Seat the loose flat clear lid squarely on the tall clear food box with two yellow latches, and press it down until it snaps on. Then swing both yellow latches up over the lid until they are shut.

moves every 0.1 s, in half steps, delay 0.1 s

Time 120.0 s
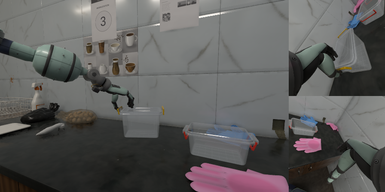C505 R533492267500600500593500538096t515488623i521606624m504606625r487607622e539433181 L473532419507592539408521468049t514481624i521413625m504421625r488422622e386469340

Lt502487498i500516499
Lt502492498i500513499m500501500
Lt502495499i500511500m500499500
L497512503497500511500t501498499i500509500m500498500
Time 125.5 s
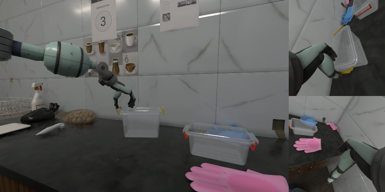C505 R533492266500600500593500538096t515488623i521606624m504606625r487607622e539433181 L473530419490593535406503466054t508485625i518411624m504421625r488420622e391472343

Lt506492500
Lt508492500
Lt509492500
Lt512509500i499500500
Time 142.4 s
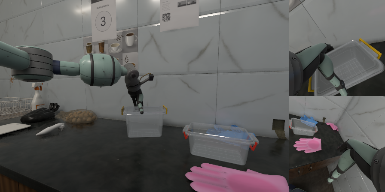C505 R533492267500600500593500538096t515488623i521606624m504606625r487607622e539433181 L496537419516599499504498400096t516536606i521380614m504385620r487381614e415486349

Lt498498501i500501500
Lt500499500i500501500m500501500r500501500
L494502500t501500500i500499500m500499500r500499500
Li500499499m500499499r500499499
L496502499t500499501i500499499m500499499r500499499
Li500498499m500498499r500499499
Lt499499501i500496497m500497497r500497498
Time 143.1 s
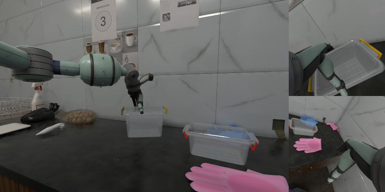C505 R533492267500600500593500538096t515488623i521606624m504606625r487607622e539433181 L495537419516599498504498400096t518537605i521379613m504383619r488380613e415486349

Li500496497m500496497r500496497
Lt498499501
Lt498499501
hold
Lt499498501
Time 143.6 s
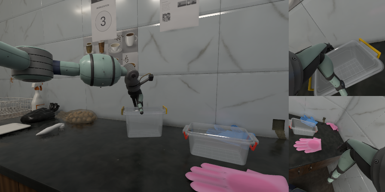C505 R533492267500600500593500538096t515488623i521606624m504606625r487607622e539433181 L495537419516599498504498400096t517536606i521374610m504379616r487376610e415486349

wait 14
Lt499498502
hold
hold
hold
hold
Lt499499500
hold
hold
hold
hold
hold
hold
Lt500498501
hold
hold
hold
Lt500499502
hold
hold
hold
hold
hold
Lt499499500
hold
hold
hold
L496498501t499498501
hold
L496496501
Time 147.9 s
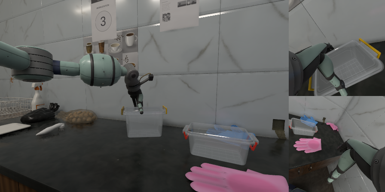C505 R533492267500600500593500538096t515488623i521606624m504606625r487607622e539433181 L495537419515599499504498400096t516536606i521374610m504379616r487376610e415486349

L496494501
L496488501
L497476497
L497464495t500501500
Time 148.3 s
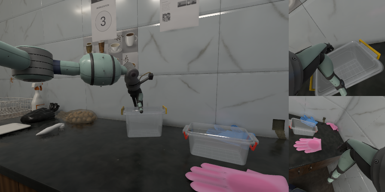C505 R533492267500600500593500538096t515488623i521606624m504606625r487607622e539433181 L495536419515599499504498400096t516535607i521374610m504379616r487376610e415486349

L497450495t501501499
L496438491t500501499i500498498m500499499r500499499
L492432475t500501499i500497497m500495496r500495496
L487430458500502498500t499501500i500497498m500492493r500494495
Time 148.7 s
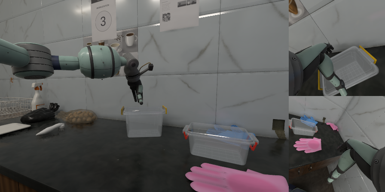C505 R533492267500600500593500538096t515488623i521606624m504606625r487607622e539433181 L495525418516599499504498400096t516536606i521373609m504378615r487375609e415484349

L483436440500506498500i500498499m500493494r500495496
L478442427500512500500
L475450417500514500500
L477456415500516500500
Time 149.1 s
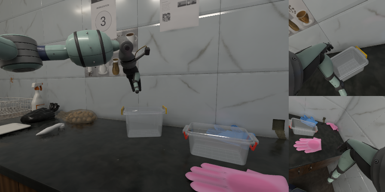C505 R533492267500600500593500538096t515488623i521606624m504606625r487607622e539433181 L492512405516599498498499400096t515536606i521371607m504370609r487369605e406478348

L476456413500516500500
L478458421498516500500
L483474449498510500500
L491490482
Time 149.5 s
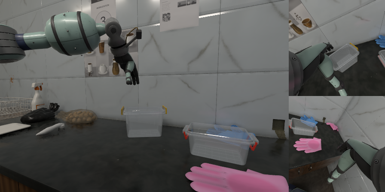C505 R533492267500600500593500538096t515488623i521606624m504606625r487607622e539433181 L488503387515599497487499401096t515536606i521371607m504370608r487369605e395472345

hold
hold
hold
hold
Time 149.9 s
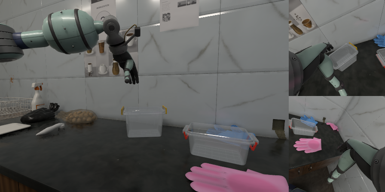C505 R533492267500600500593501538096t515488623i521606624m504606625r487607622e539433181 L488503387515599496487498401096t515536606i521371607m504370608r487369605e394472344

hold
hold
hold
hold
hold
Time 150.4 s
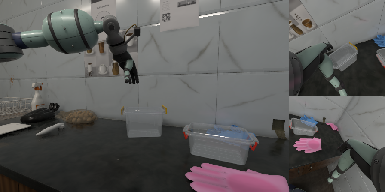C505 R533492267500600500593500538096t515488623i521606624m504606625r487607622e539433181 L488503387515599496487498401096t515536606i521371607m504370608r487369605e394472345

hold
hold
hold
hold
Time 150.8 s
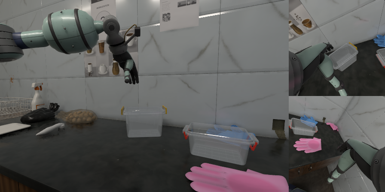C505 R533492267500600500593500538096t515488623i521606624m504606625r487607622e539433181 L488503387515599496487498401096t515536606i521371607m504370608r487369605e394472345

hold
hold
hold
hold
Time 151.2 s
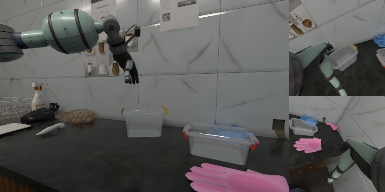C505 R533492267500600500593500538096t515488623i521606624m504606625r487607622e539433181 L488503387515599496487498401096t515536606i521371607m504370608r487369605e394472345

done
